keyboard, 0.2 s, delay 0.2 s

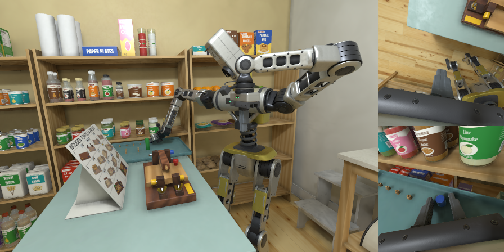R -318 419 1507, -65 50 57, 66 0 75, 34. L 184 152 669, 0 100 0, -28 0 96, 0. Base. Camera 439, -1 20 98, 100 4 0

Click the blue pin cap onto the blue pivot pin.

R> x34
